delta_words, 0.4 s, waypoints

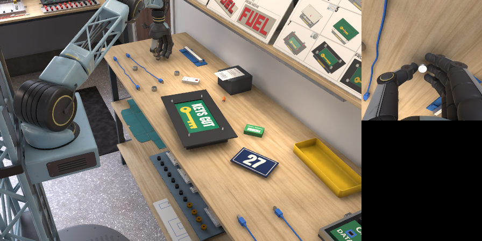R -121 838 1801, -1 100 0, 54 1 84, 22, tips 0 -22 176, 30 16 177, 0 23 179, -30 18 177. Camera 869, -1 57 82, 100 2 0

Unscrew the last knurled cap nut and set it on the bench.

R right 1 down 9 near 1 tipaway 0 close 3t500500500i500501501m500499500r500500500
